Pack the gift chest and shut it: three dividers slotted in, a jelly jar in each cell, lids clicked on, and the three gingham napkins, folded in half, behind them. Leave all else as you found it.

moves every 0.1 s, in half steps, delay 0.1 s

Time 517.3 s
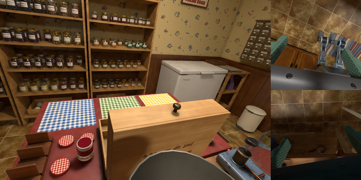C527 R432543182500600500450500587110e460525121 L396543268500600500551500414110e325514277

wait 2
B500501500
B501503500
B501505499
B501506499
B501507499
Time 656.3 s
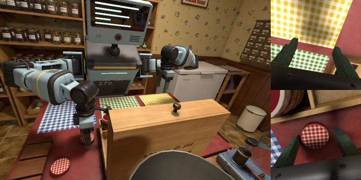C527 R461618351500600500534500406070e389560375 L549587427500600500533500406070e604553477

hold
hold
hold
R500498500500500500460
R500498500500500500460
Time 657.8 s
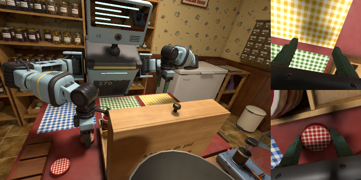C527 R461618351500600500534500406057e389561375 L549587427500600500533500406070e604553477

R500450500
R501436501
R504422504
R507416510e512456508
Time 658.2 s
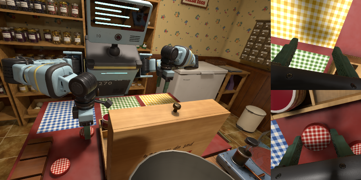C527 R461607351500600500533500406057e389557376 L549587427500600500533500406070e604553477

R512416514
R519424515
R539448523
R558472532
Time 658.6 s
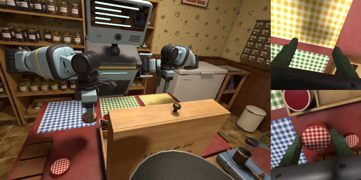C527 R465589354500600500533500406056e393548378 L549587427500600500533500406070e604552477

R569488537
R575494540500502500500
R579498541e568482506
R579500541
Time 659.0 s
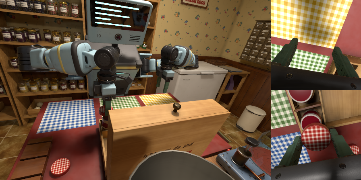C527 R483587363499600500532500405056e409544378 L549587427500600500533500406070e604552477

R572500537
R563502529
R547504519
R532506513
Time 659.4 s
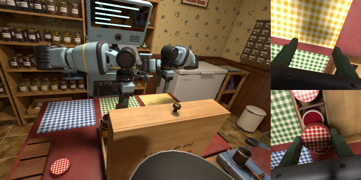C527 R497587369499600500532500405056e422543380 L549587427500600500533500406070e604553477

R516504506
hold
hold
hold
R500502500
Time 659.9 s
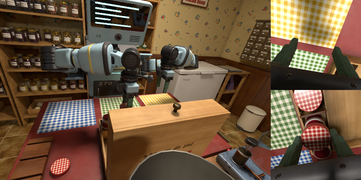C527 R499587370500600500532500405056e424543380 L549587427500600500533500406070e604553477

R501504501
R501508501
R501512501
R501512501
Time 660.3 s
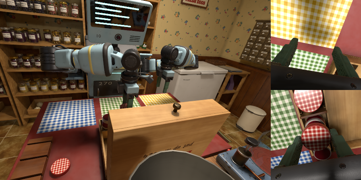C527 R499589371500600500533500405056e424544380 L549587427500600500533500406070e604553477

R501510501
R501510501
R500512503
R499512501
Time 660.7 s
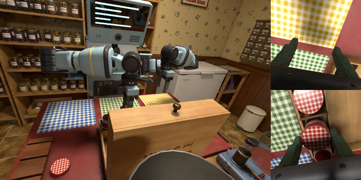C527 R499591371500600500532500405056e424545379 L549587427500600500533500406070e604553477

R500512500
R501512499
R500512500
R500510500
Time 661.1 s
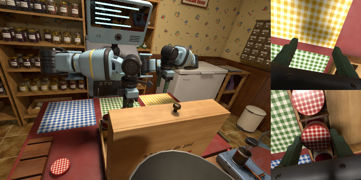C527 R499594371500600500533500405056e424546379 L549587427500600500533500406070e604553477

R499510499
R500512500
R500512500
R500512500
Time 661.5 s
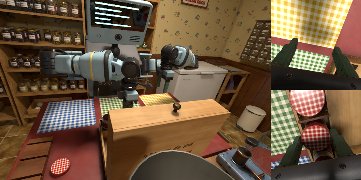C527 R499596371500600500532500405056e423547378 L549587427500600500533500406070e604553477

R500512500
R500510500
R500510500
R500510500
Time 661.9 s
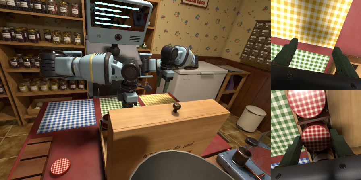C527 R499599371500600500533500405056e423549378 L549587427500600500533500406070e604553477

R500500500
hold
hold
hold
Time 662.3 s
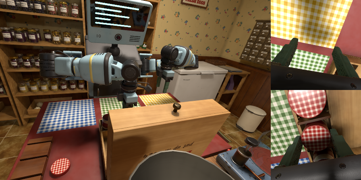C527 R499599371500600500533500405056e423549378 L549587427500600500533500406070e604553477

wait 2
R501500499
hold
R501504499
hold
R500506500
R500508500
R501510499
R501512499
R503514500
R503516500
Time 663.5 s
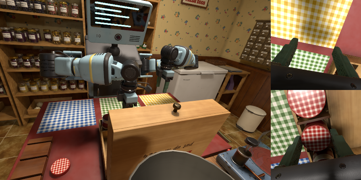C527 R499599371500600500533500405056e423549378 L549587427500600500533500406070e604553477

R501518501
hold
hold
hold
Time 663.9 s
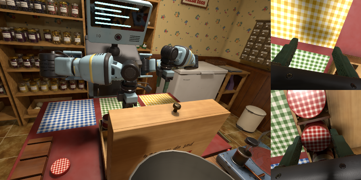C527 R499599371500600499533499405056e423549378 L549587427500600500533500406070e604553477

R503510500
R501504501
R501498501
R501494501
R500492500
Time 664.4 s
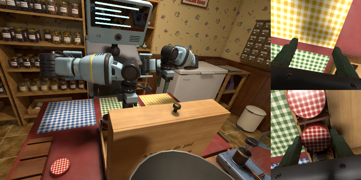C527 R499599371500600500532500405056e423549378 L549587427500600500533500406070e604553477

R500494500
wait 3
R500500500
R500504500
hold
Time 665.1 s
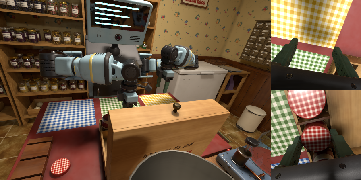C527 R499599371500600500533500405056e423549378 L549587427500600500533500406070e604553477

hold
hold
R500498500500498500514
hold
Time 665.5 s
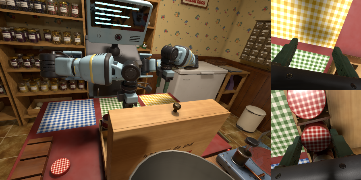C527 R500599371500600500533500406063e423549378 L549587427500600500533500406070e604553477

hold
hold
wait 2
R500494500
R500482500
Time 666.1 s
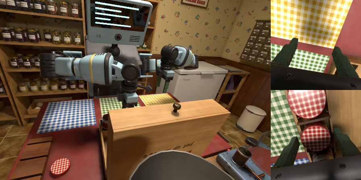C527 R499598371500600500533500406070e424549378 L549587427500600500533500406070e604553477

R496466499
R493456496
R479460481
R458478463
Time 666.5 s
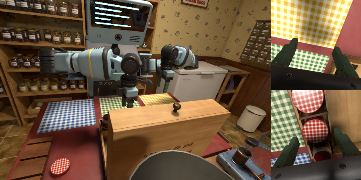C527 R497590369500600500533500406070e422545379 L549587427500600500533500406070e604553477

R443492450
R435498443
R435500443
R437500444e450502498
